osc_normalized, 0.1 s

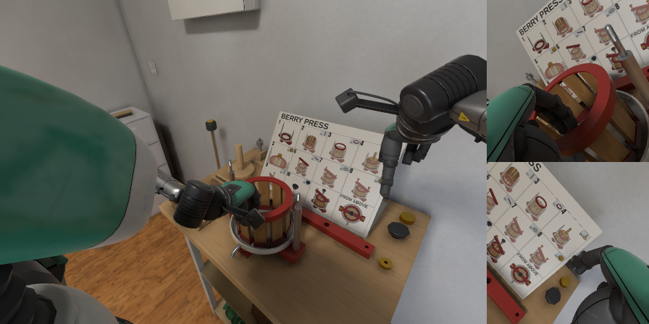R 559 -262 293, 0 0 -100, 100 -1 0, 96, tips 15 -12 123, 23 106 124, 6 106 125, -10 40 66, -21 39 60. L 458 6 164, 24 0 -97, -97 -2 -24, 30, tips 15 -24 125, 23 -69 126, 6 -69 125, -10 -40 66, -22 -39 59. Base. Camera 119 -205 580, 71 44 -54, 47 -88 -10

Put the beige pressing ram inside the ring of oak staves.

[0.000, 0.000, 0.000, 0.000, 0.000, 0.000, -1.00, 0.000, 0.000, 0.000, 0.000, 0.000, 0.000, 0.000, 0.000, 0.000, 0.000, 0.000, 0.000, 0.000, 0.000, 0.000, -0.001, 0.002, 0.027, 0.000, 0.000, 0.000, 0.37, 0.000, 0.000, 0.000, 0.000, 0.000, 0.000, 0.000, 0.000, 0.000, 0.000, 0.000, 0.000, 0.000, 0.000, 0.000, 0.000, 0.000, 0.000]
